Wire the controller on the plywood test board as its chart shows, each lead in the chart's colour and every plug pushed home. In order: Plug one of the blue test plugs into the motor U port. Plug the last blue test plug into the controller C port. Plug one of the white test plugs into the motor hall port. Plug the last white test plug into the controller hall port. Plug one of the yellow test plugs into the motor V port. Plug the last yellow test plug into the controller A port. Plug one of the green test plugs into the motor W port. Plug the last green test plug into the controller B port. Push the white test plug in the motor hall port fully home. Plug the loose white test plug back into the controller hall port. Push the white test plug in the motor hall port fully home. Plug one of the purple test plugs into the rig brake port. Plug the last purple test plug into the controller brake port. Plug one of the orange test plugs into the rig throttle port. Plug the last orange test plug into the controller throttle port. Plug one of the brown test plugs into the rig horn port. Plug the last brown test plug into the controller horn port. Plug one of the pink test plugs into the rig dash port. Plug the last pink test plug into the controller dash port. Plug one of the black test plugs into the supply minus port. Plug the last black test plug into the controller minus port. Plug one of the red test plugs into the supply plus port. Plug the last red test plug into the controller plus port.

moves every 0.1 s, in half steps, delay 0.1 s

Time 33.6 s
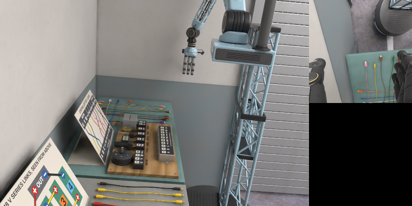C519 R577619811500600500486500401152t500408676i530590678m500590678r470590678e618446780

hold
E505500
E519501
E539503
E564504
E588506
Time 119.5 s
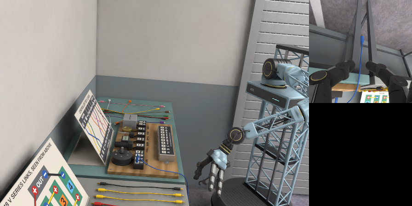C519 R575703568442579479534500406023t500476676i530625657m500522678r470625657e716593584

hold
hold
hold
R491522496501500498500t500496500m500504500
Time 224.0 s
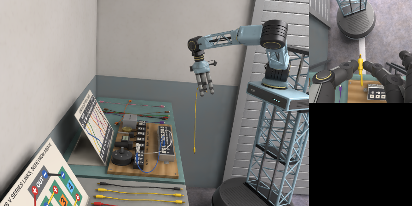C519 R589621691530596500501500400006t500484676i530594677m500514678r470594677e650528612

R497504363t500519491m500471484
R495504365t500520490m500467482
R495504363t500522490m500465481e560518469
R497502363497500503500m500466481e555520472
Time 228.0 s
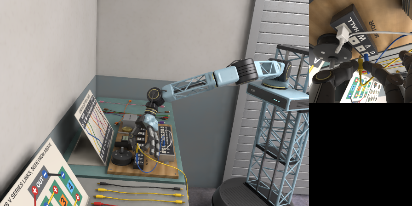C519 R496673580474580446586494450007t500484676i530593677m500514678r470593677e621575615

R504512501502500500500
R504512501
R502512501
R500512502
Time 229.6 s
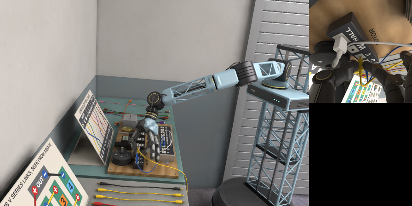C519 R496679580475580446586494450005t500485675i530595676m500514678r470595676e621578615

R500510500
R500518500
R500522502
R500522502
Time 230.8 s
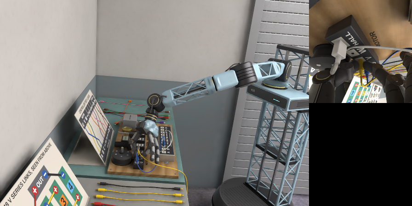C519 R497681580474580446586494450005t500486675i530595676m500514678r470595676e621580615

R500492500
Rt500519491i500499500m500469483r500499500
R500492502t500521490m500466481
hold
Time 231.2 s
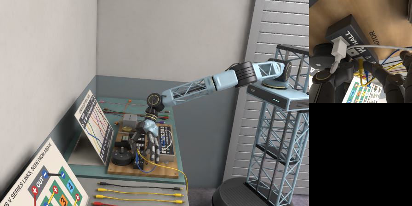C519 R496681580475581447586494450005t500485675i530594676m500514678r470594676e621579615

hold
R500500502
R500506502e501512498
R500512502
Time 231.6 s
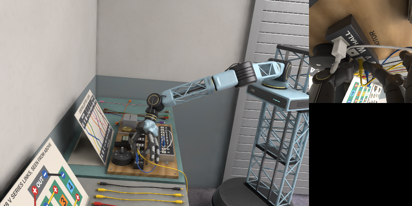C519 R496681580475580446586494450005t500485675i530594676m500514678r470594676e621579616

R500516500t500517492i500499500m500473486r500499500
Rm500472486
R502516500t500519491i500501500m500469484r500501500
Rt500521490m500465481
hold
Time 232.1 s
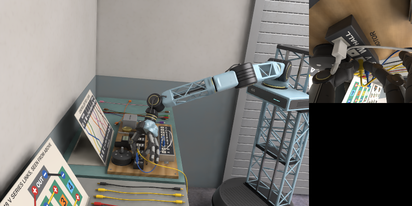C519 R496681580474580446587494450005t500485675i530594676m500514678r470594676e621581615

Rt500516493m500473487
R502510500t500505498m500490497
R502506500t500499500m500500501
R500502502m500501500
R500502502t500499500
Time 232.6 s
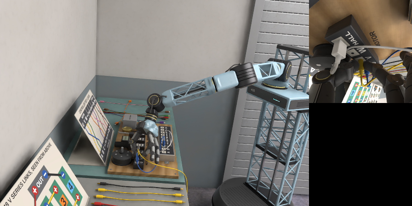C519 R497681580474580446587494450007t500485675i530595676m500515678r470595676e621580615

Rt500499500m500500499
R502500501t500497500m500502499
R503496503t500493500i500510495m500506499r500510495
R504488507t500491501i500517491r500517491
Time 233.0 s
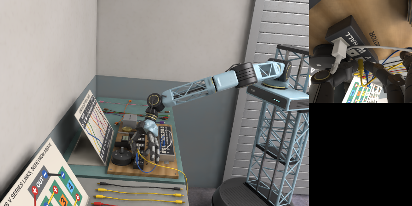C519 R497681580475580446586494450012t500482675i530595676m500517678r470595676e621580615

R508474517t500494501i500523486r500523486
R513458526m500501501
R522436532i500513490r500513490
R536416530i500508493r500508493
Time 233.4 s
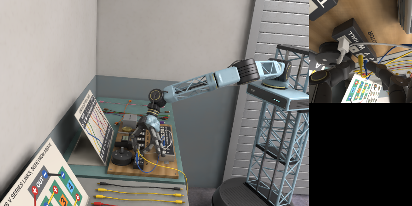C519 R499674584474580446586494450023t500476676i530617663m500522678r470617663e623575614

R564410517504506499500
R589420501505512497500i500503497r500503497e597422451
R608454486509522494500
R611490483510528491500
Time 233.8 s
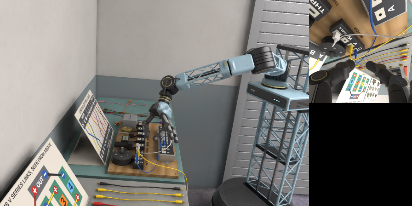C519 R514657587472581449583494444023t500476676i530624657m500522678r470624657e637558607

R615508480512532491500
R621512480512536491500e632478453
R626512477514538490500e640486457
R628514476514538490500e640490465
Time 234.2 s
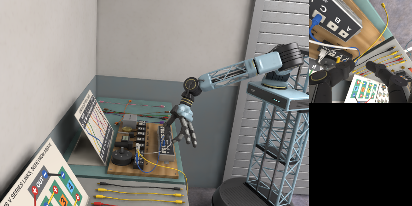C519 R535658584467586461569494428023t500476676i530624657m500522678r470624657e663550597

R628516476514538490500e635498472
R631522478512538491500e637508478
R618544479510534498500
R583582486504524507500
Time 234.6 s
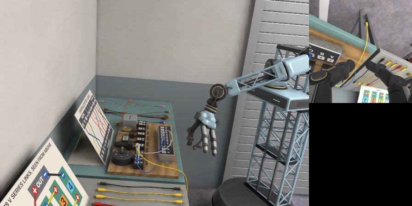C519 R566663579463591480543497410023t500476676i530624657m500522678r470624657e693549591

R546610493498514515500
R518614498494506518500
R508604500495500520500
R503596503493498520500e521592486
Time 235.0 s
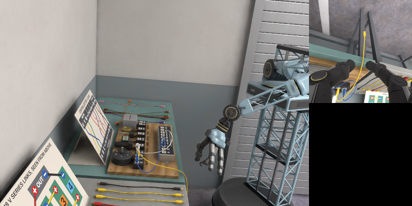C519 R575684577452586482534500406023t500476676i530624657m500522678r470624657e707563587

R502594501492498518500e510582491
R501582504494500516500e513586495
R502564501495500514500e528590497
R502540500496500509500
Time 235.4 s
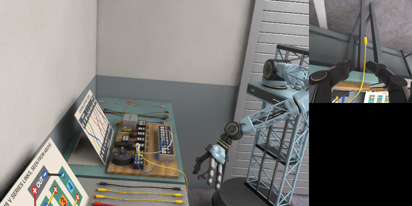C519 R575703578442579479534500406023t500476676i530624657m500522678r470624657e710581584

hold
hold
R500500500500498502500
R500500500
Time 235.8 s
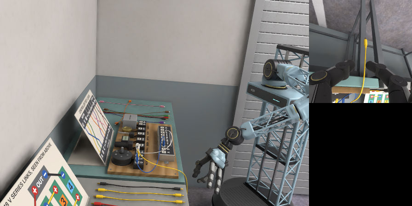C519 R575706577440577478534500406023t500476676i530624657m500522678r470624657e713589584

hold
R495508497500500498500t500497500m500503500
R491524490501500498500m500504500
R484540483503498497500t500497500
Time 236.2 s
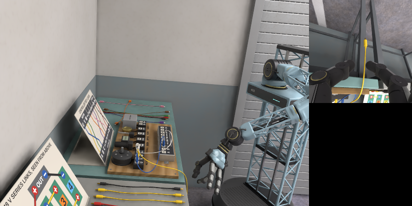C519 R574708577440577478535500406025t500475676i530624657m500523678r470624657e713590584

R481550480503498495500
R480556478503498495500
R478556479503496495500e453526501
R478556479503496495500e455528503
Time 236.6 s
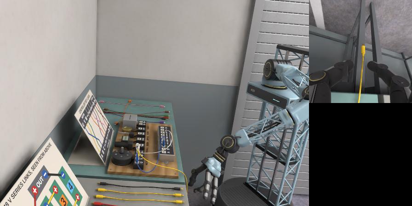C519 R570719572443579479536502407030t500473676i530624657m500526678r470624657e704593584

R475554482503498497500e450530504
R474548486501498498500e454528505
R477536489e464528505
R484524494e483520504
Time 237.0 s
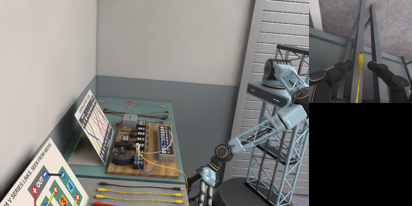C519 R565730568445581480538503408030t500472676i530624657m500526678r470624657e693599585

Re492512502
hold
hold
hold
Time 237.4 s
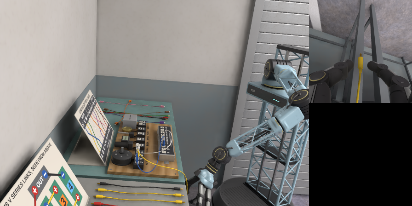C519 R563732568445581479538502408030t500472676i530624657m500526678r470624657e691602586

R502498500t500504500m500496500
R501496498t500505500m500494500
Rt500505500
Rt500505500m500494500
Rt500505500m500494500
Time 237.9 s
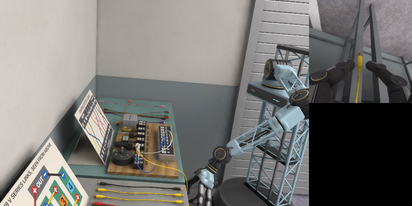C519 R563732568445581479538502408021t500476676i530624657m500521678r470624657e691601585

Rt500505500m500494500
Rt500505500m500494500
Rt500505500m500494500
Rt500503498m500493497
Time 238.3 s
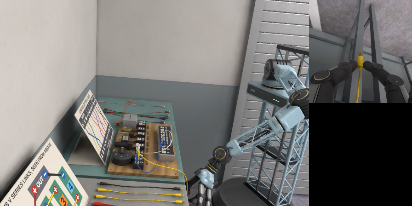C519 R563732568445581479538502408011t500481676i530624657m500515679r470624657e691601585

R502496501t500512495i500496504m500480490r500496504
R512482505t500520490i500493506m500468482r500493506
R523460509t500523489i500493506m500466480r500493506
R535436516i500492506m500466481r500492506e544454493
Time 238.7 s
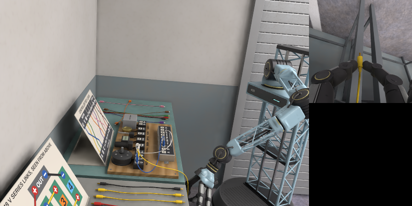C519 R564730568445581479538502408007t500483675i530622660m500513678r470622660e692600585

R538416521500498500500i500492506r500492506e556442494
R529396526500490500500i500492506r500492506e549434496
R512380530498480499500i500492505r500492505
R496374534495474497500i500492505r500492505e513438501
